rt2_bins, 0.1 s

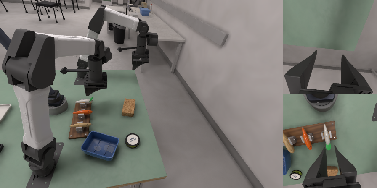R 158 13 101, -6 5 -100, -15 99 6, 27. L 398 292 109, 3 -2 -100, 0 100 -2, 75. Camera 325 -536 567, 14 75 -64, 99 -9 11

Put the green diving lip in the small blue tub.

0 128 127 125 127 128 127 162 128 128 128 128 128 128 0
